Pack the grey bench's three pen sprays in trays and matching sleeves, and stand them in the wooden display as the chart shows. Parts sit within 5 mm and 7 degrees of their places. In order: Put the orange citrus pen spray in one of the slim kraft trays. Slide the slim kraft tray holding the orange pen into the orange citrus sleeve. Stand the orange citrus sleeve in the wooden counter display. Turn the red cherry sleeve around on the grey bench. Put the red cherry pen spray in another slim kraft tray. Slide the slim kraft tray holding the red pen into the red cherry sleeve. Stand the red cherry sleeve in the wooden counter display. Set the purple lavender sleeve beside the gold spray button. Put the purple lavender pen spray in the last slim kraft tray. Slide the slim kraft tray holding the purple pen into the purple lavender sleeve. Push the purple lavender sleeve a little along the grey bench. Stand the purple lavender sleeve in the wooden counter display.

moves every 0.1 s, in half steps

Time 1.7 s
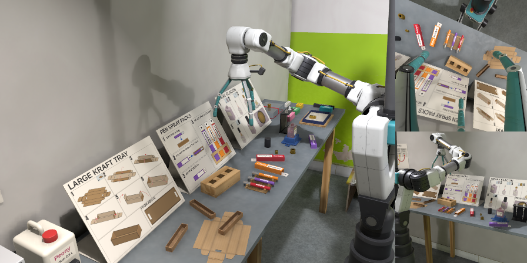C523 R537620575500600500434500425175t500404700i583548700m417548700e608587617

R500498496
hold
R498498496502502502500
R497498494502506504500
R495500492503512506500e506492502
R493500491505518508500e510486503
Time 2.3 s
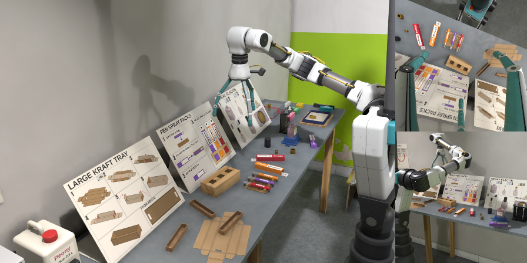C523 R536620575498600501432499427175t500404700i583548700m417548700e608586617

R489500489507522511500e508480501
R487498487509526515500e512476501
R485502485509530517500e512478501
R483504487506536521500e520470504
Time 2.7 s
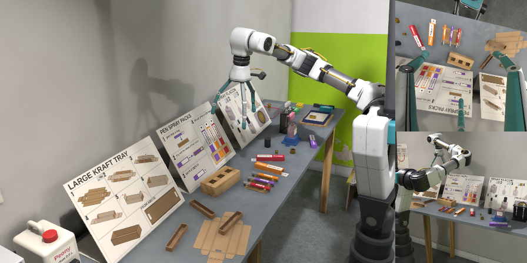C523 R533621573491599506422497438175t500404700i583548700m417548700e610582617

R479506486506540525500e520466502
R477506484504542528500e522466502
R475506484503544532500e526464502
R471508488499544536500e534464507
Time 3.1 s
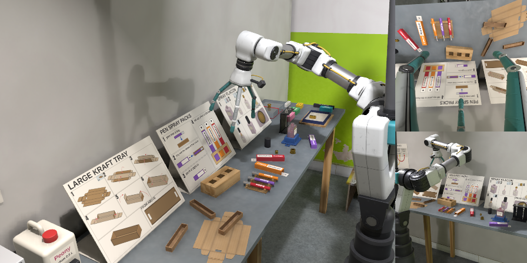C523 R528622572478597514410485460175t500404700i583548700m417548700e614576617

R467508491494546542500e536464507
R460508493490544545500e539466509
R457508490484542551500e543466510
R455506488475538554500e549468512
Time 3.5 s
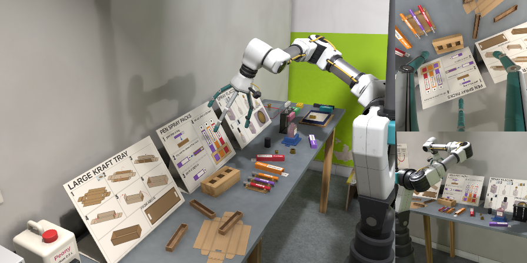C523 R520623571457588518410459487175t500404700i583548700m417548700e620568618

R459502481469532556500e553470514
R466500471461524553500e555476517
R473494458454514550500e557478517
R476482446448504548500e559482519
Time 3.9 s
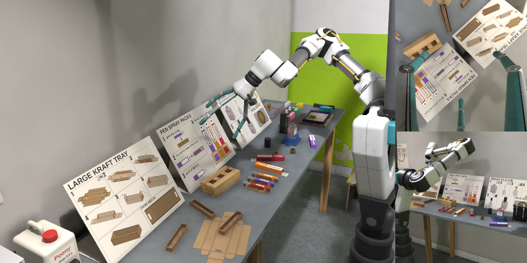C523 R512623567433574510428432513175t500404700i583548700m417548700e629563620

R477462438446492548500e557488519
R477440434450480546500e553494518
R481424434454470542500e548500520
R493420437463462535500e544506522
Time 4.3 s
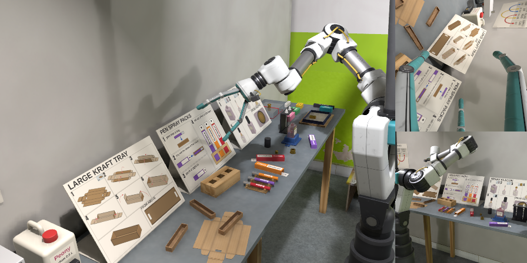C523 R506612554416551484446422531175t500404700i583548700m417548700e638560622

R513432435474454528500e540510521
R536450429484446521500e537510519
R561474421499438514500e533510517
R581496418511432509500e527510514
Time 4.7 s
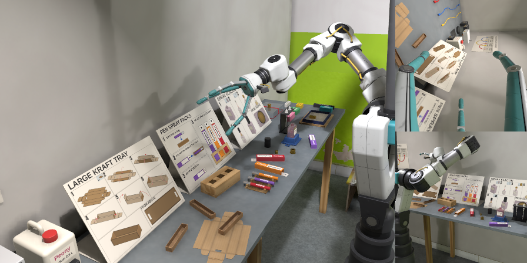C523 R512602540419537454449418524175t500404700i583548700m417548700e644560624

R599518422524428504500e519510512
R610542437534430499500e517504507
R614568461545434494500e514502505
R611586489549440488500e512502505
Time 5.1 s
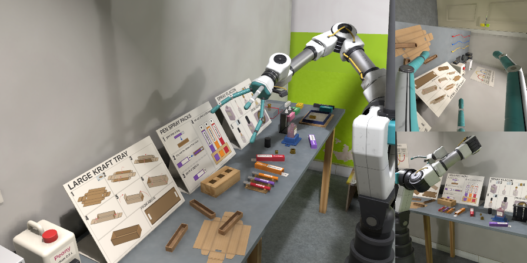C523 R532609527443547432447416487175t500404700i583548700m417548700e648560625

R607596519554446482500e508502503
R598600548558454479500e506502502
R588598572560462477500e506500502
R579592591560468477500e506500502
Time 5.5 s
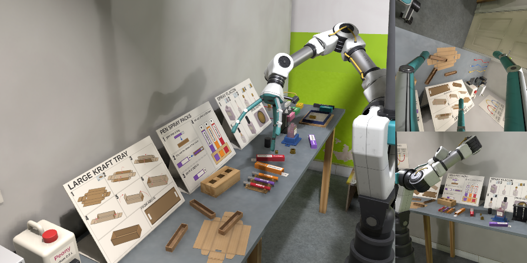C523 R552628535469573439448433447175t500404700i583548700m417548700e649560626

R570584602558476477500e504498500
R561572611556482477500e504498500
R551556613554488478500e504496498
R543544610550492480500e502498498
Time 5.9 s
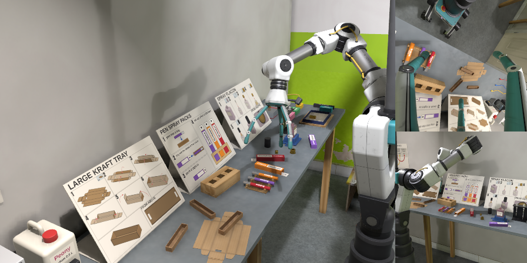C523 R566644556486592464449463423175t500404700i583548700m417548700e651560626

R535532603546496482500e502496498
R530522595541498485500e500498498
R525512582535498487500e502498500
R521508566529500490500
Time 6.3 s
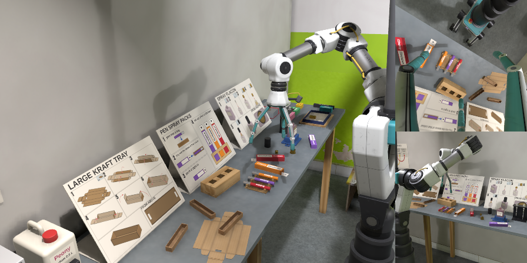C523 R572650575496599488448488416175t500404700i583548700m417548700e652560626

R516504551523500492500e500500500
R511502535517500493500e498502500
R506500519
R501498506
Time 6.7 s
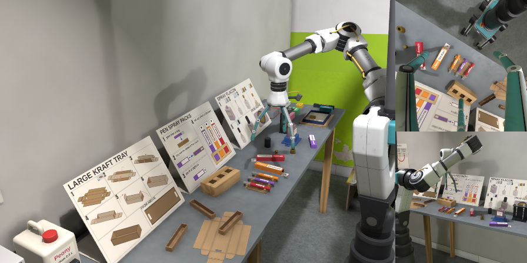C523 R575651584500600498447498415175t500404700i583548700m417548700e652559626

hold
R500496496502500500500
hold
hold
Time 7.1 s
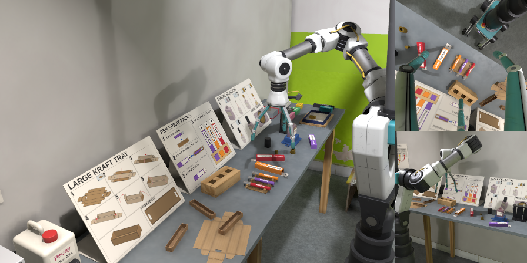C523 R575650584500600500447500415175t500404700i583548700m417548700e651559625

R496520500t500504500i496498500m504498500
R490544505t500510500i491495500m509495500
R483578511t500512500i490494500m510494500
R477600516t500511500i490494500m510494500
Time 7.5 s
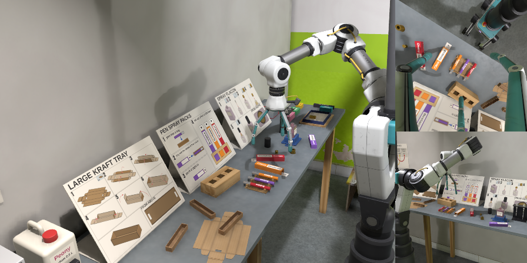C523 R573657585500600500447500415160t500413700i575543700m425543700e649562627

R474616520t500511500i490494500m510494500
R472622522t500511500i490494500m510495500
R472622520t500511500i490495500m510495500e451558512
R474616518t500511500i490494500m510494500
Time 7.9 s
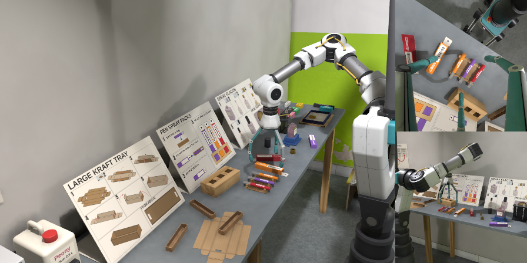C523 R569679589501600500447500415132t500428700i562536700m438536700e640572629

R479592514502502502500t500511500i490494500m510494500
R485566509t500511500i490494500m510494500
R494536503t500511500i490494500m510494500
R498516500t500511500i490494500m510494500
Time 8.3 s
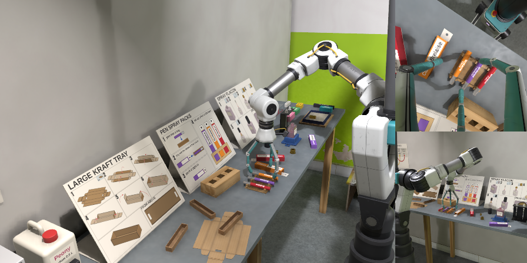C523 R565693592500600500446500416103t500442700i550529700m450529700e634578630

Rt500511500i490494500m510494500
Rt500512500i490494500m510494500
Rt500512500i490494500m510494500
Rt500512500i490494500m510494500
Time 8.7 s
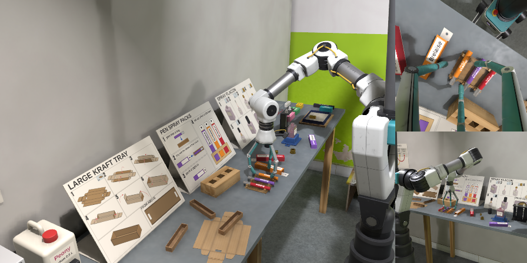C523 R565693592500600500446500416074t500457700i537521700m462522700e634579630

Rt500506500i495498500m505497500
R500496496t500511498i486492497m514492497
R501494494t500502500i498499500m502499500
Rt500505499i495497499m506497499
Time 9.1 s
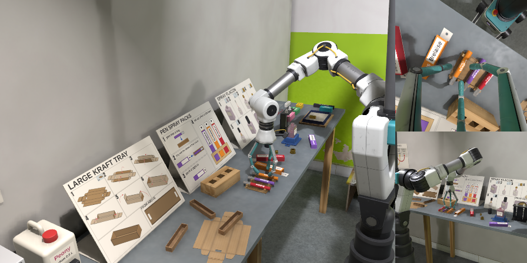C523 R565693592500600500446500416050t500468699i527516698m473515698e634578630

R500496496t500519496i479488494m521488494
Rt500501500i500500501m500500501
Ri505503502m494503502
hold
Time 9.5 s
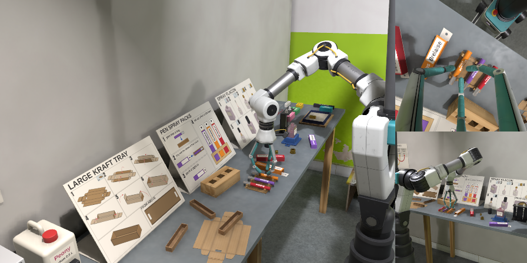C523 R565693592500600500446500416041t500472699i522513699m478513699e634578630

hold
R500512498500498498500t500505500i494496500m506496500
R498526500t500511500i489494500m511494500
R498530500t500511500i489494500m511494500
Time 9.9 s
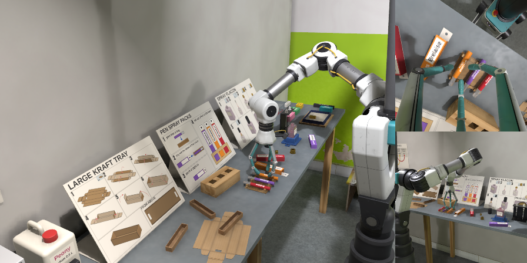C523 R566694592500600500447500415043t500471699i524514700m476514700e633580630

R498524500t500511501i495497500m509495500
R500514498t500504500i495497500
R500508496t500505500
Rt500503498i494497498m504497498
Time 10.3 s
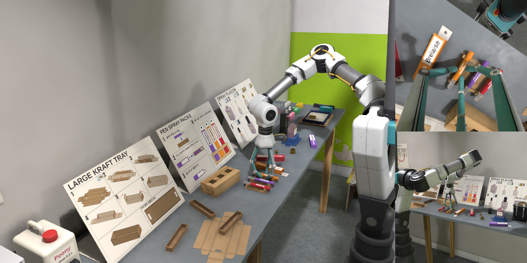C523 R565698592501600500447500415020t500483700i514509700m486508700e632582630

R500500498t500504498i496497498m504497498
Rt500505498i496496498m505496498
R500494498i498497499
R500470498m503496499
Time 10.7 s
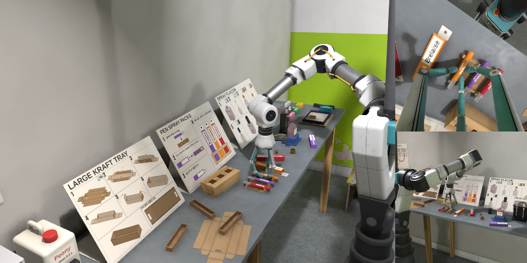C523 R565699592501600500447500415017t500483699i512508699m488508699e632582630

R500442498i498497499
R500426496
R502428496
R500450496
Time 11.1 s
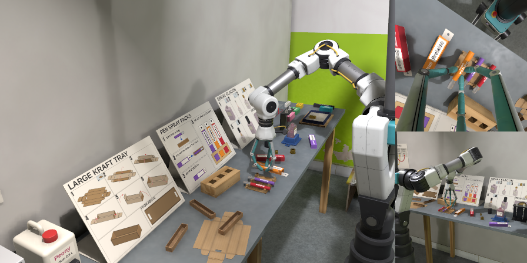C523 R565690592500600500447500415017t500483699i512508699m488507699e636577630

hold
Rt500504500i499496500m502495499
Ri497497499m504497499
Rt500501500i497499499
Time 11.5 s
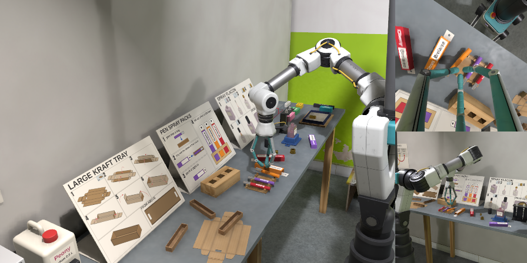C523 R565685592500600500447500415010t500487698i511505698m490503698e636575630

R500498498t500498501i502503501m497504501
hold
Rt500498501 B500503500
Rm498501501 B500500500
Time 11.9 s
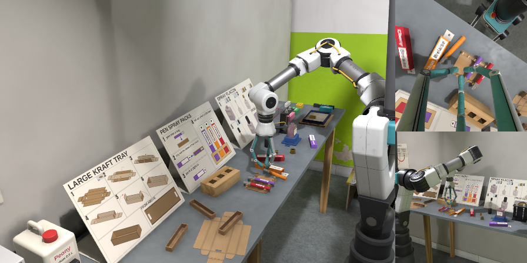C523 R565685592500600500447500415015t500486699i512507699m489507699e636575629

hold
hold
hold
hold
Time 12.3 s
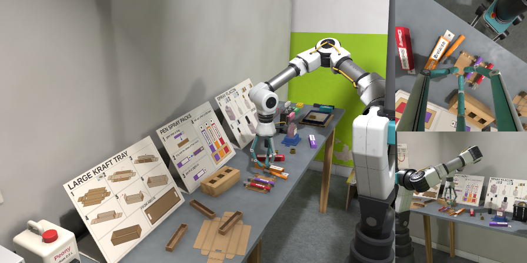C523 R565685592500600500447500415016t500486699i512507699m487507700e637575630

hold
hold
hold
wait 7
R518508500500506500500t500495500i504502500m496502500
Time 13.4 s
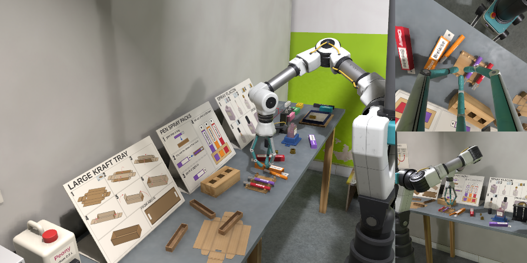C523 R565685592501600500447500415016t500486699i512507699m487507700e636575630

R540520501500514500500t500490500i509505500m491505500
R568534506500526500500t500489500i510506500m491506500
R582540505500530500500e560522527
R578538505500528500500e564536531
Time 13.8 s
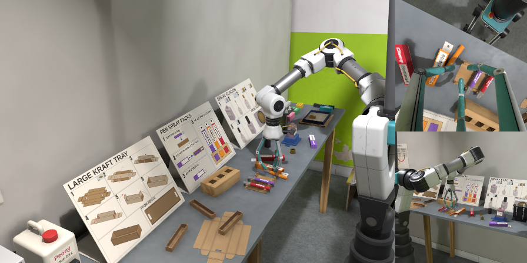C523 R575690593500600500437500422038t500474699i522513699m478513700e643577633

R560530503500522500500m499500500e554532527
R534518501500514500500e531520515
R514506499e515512507
hold
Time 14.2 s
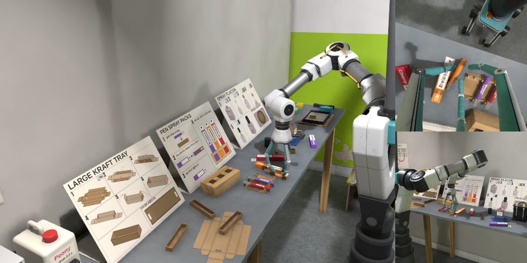C523 R583695594500600500429500429040t500474699i523513699m477513700e649581636

hold
hold
R500512498
R500528498e497526508
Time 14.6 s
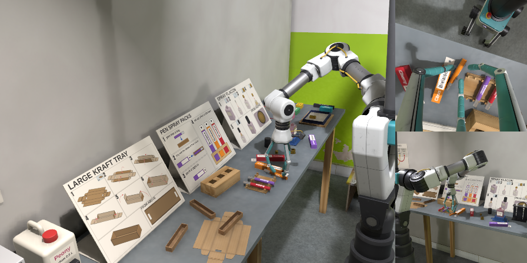C523 R583695594500600500429500429040t500474699i523513699m477513700e649581636

R500534498e499538512
R500528498e499540510
R500518498e503528508
Re505518506
